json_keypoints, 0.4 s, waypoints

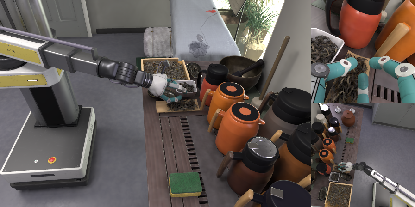R 338 793 87, -5 88 -47, 99 -2 -15, 23, tips 0 -19 146, 17 10 147, -17 10 147. Camera 1039 626 666, -74 6 -67, 8 100 1
{"arm": {"points": [344.4, 687.1, 143.2, 316.6, 793.5, 90.5, 359.4, 792.6, 83.9], "thumb": [0.0, -19.4, 146.5], "index": [17.0, 9.8, 146.6], "middle": [-17.2, 9.8, 146.9]}}

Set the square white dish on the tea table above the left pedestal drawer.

{"arm": {"points": [302.1, 694.8, 143.1, 273.4, 801.5, 91.6, 315.9, 799.3, 81.8], "index": [17.4, 10.0, 146.7], "middle": [-17.6, 9.9, 147.0]}}
